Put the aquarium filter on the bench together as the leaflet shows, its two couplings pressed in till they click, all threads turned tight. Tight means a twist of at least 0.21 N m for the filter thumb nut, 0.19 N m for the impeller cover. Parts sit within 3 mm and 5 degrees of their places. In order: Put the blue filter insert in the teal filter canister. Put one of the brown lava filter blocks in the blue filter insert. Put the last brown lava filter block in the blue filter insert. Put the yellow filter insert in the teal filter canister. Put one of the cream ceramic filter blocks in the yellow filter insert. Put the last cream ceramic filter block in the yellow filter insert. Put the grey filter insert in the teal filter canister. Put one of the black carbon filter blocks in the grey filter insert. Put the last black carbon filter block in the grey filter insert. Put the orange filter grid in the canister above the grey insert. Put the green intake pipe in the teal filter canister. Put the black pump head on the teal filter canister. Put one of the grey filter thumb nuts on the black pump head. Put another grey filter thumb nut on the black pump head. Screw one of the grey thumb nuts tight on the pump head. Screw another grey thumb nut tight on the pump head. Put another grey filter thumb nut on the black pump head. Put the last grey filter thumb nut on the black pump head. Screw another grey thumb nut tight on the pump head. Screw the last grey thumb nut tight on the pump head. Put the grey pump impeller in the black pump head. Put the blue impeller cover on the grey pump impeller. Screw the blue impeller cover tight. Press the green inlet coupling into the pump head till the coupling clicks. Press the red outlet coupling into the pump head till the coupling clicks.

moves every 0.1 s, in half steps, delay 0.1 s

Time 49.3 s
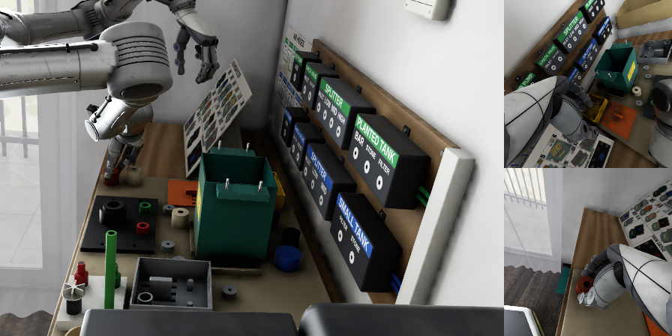C523 R432640542469595494512510599032t514525635i526573636m507575636r489544571e463545445 L476573552492600504411491544042t514478634i526420635m507420636r489457571e399561613

R498492498t501515497
R500464496t501513497r500500497
R504432492t501512497r500500497e480420503
R516412485500506500500t501513497i499494498m500491497r500500497e474398491
R531404473498510500500t501513497r500501497e477402471
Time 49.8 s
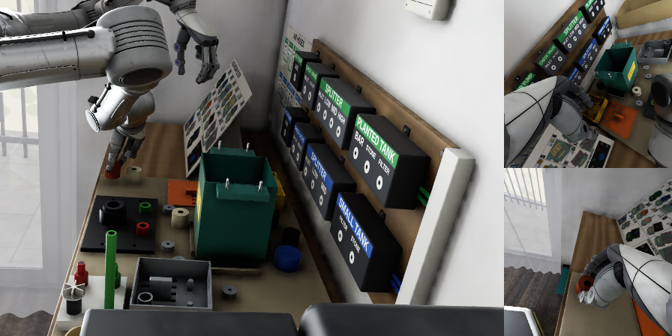C523 R433633541469595494512510599030t515528635i525573636m506575636r489544567e461536445 L476573552492600504411491544042t514478634i526420635m507420636r489457571e399561613

R551412458498516500500t501515496i499493498r500501497e488424450
R572424444500522500500t501517496m500490497r500501497e496444432
R584436435500524500500t501517495i499492498r500501497
R590442431498526500500t501517495
R592446431498528500500t501517495r500501498
